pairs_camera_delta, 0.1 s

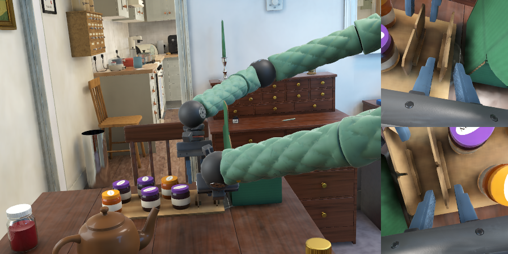R 20 166 1318, 7 99 -7, -100 7 1, 31. L 76 189 1221, 3 40 91, 100 -7 0, 30. Base. Camera 519, -7 -97 -23

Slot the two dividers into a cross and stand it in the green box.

R: position x=+0 y=+0 z=+0 rotation rx=+0.0 ry=+0.0 rz=+0.2 | L: position x=+0 y=+0 z=+0 rotation rx=-0.2 ry=+0.0 rz=-0.1 | base forward=+0 left=+0 turn_left=+0.0
